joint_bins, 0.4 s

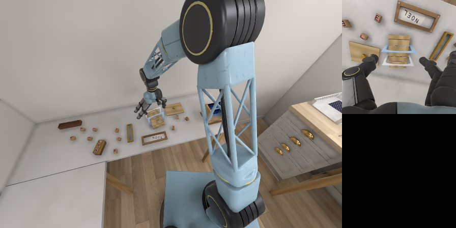R joints -27 27 7 108 -4 45 -82, 584 333 173, 0 0 -100, -48 88 0, 112, tips 0 -68 177, 30 125 157, 0 67 178, -30 125 157. Torso joints 559. Camera 16 206 825, 63 2 -78, 3 -100 0

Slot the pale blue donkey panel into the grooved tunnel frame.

128 131 128 129 127 124 129 236 128 121 128 128 128 128 128 136 128 128 128 128 128
